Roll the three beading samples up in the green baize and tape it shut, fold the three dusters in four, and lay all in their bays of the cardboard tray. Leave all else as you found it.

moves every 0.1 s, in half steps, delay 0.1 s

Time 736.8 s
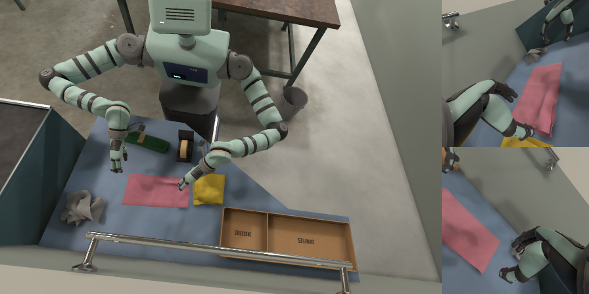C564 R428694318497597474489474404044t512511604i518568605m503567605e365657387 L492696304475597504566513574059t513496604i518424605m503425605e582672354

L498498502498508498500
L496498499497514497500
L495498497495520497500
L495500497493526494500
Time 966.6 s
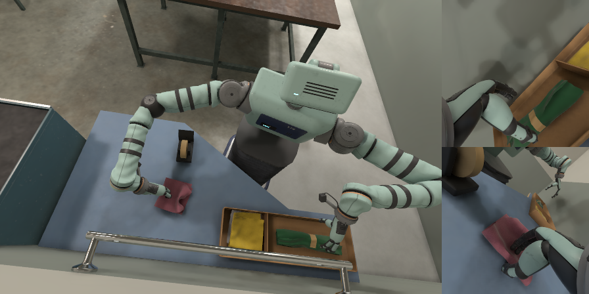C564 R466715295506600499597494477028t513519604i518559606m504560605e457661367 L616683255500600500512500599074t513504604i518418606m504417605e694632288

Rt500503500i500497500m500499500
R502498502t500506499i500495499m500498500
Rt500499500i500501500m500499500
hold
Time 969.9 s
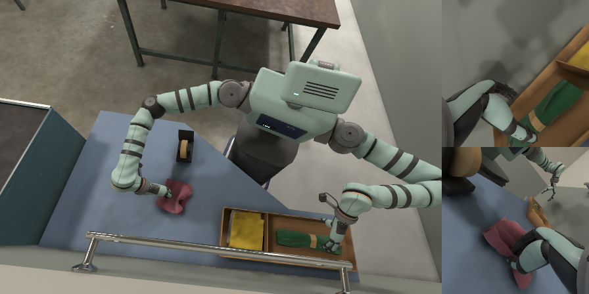C564 R469716294512599497597488478003t512534602i517549604m504549604e457663367 L616683255500600500512500599074t513504604i518418606m504417605e694632288

hold
Rt502510497
hold
Ri500493498m500496498
Rt502510496m500495498
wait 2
R502498502
R503492503500500502500
R503488503501500504500
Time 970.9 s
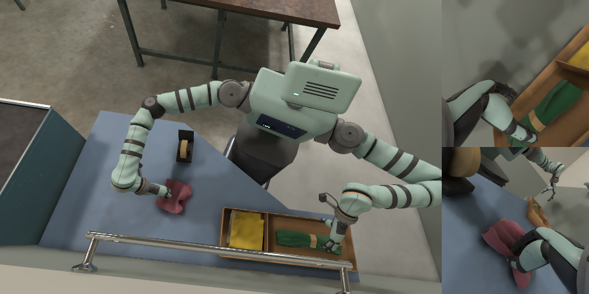C564 R469715294512599497597488478002t513534603i518548604m504549604e457663367 L616684255500600500512500599074t513504604i518418606m504417605e694632288

R503484503501500506500
R506480501500500508500
R506480501502500509500
R506482499502500509500
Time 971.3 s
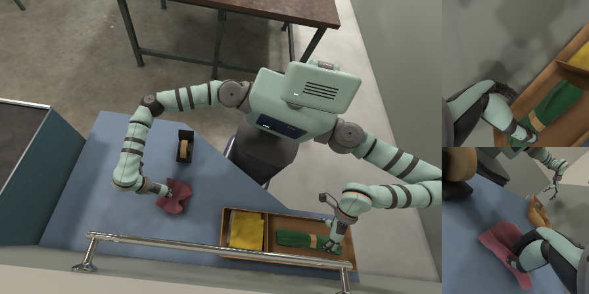C564 R469712294506600498597494478001t513534603i518548604m504548604e457660368 L616683255500600500512500599074t513504604i518418606m504417605e694632288

R506484499502500509500t501510496
R506486501501500506500
R503488503
R503492503
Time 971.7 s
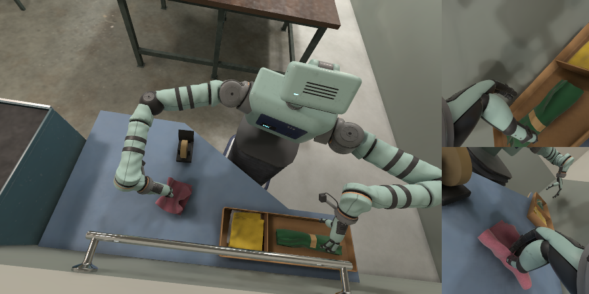C564 R470710294501600499597499478001t513534603i518548604m504548604e457658368 L616683255500600500512500599074t513504604i518418606m504417605e694632288

hold
hold
hold
R504490501502500502500
R508484502
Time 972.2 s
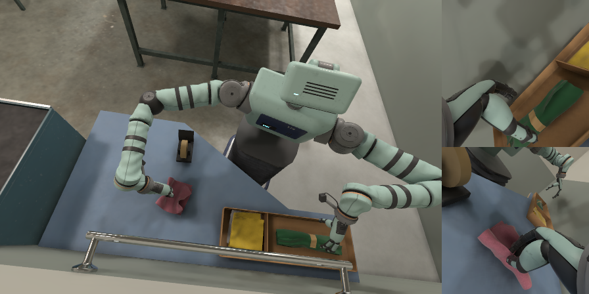C564 R470709294501600500597499478001t513534603i518548604m504548604e456658368 L616684255500600500512500599074t513504604i518418606m504417605e694632288

R510478502500500502500
R512472501499500504500
R515470499501500504500
R515472499502500502500
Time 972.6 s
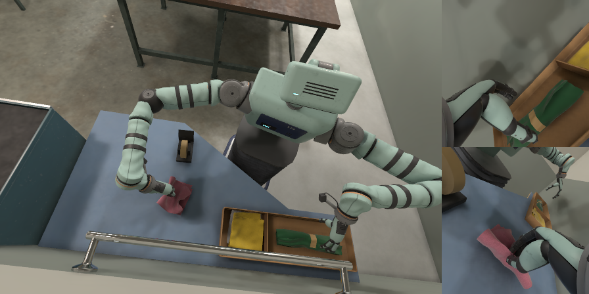C564 R472704294498600500597502478001t513534603i518548604m504548604e456655369 L616683255500600500512500599074t513504604i518418606m504417605e694632288

R514472501
R514472501
R515472499500500502500
R515472499
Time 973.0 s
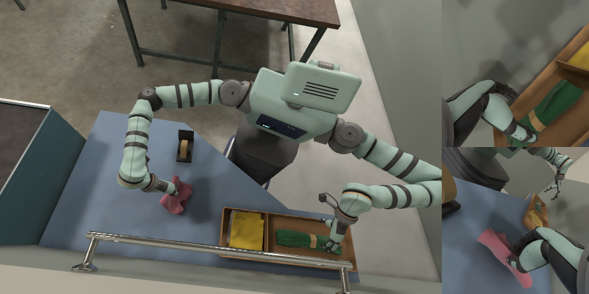C564 R475699293497600501597503478001t513534603i518548604m504548604e456653368 L616684255500600500512500599074t513504604i518418606m504417605e694632288

R515472499
R512472501502500500500
R510478500
R508486500
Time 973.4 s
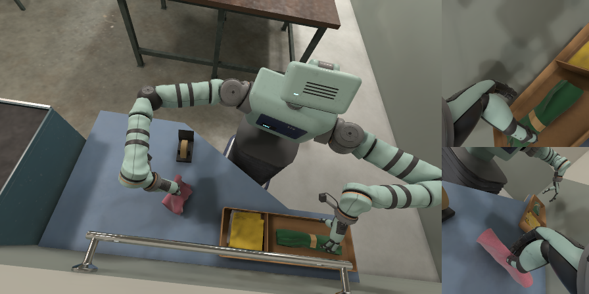C564 R478693293496600501597504478001t513534603i518548604m504548604e456650368 L616683255500600500512500599074t513504604i518418606m504417605e694632288

R506490501
hold
hold
R500498502500500502500
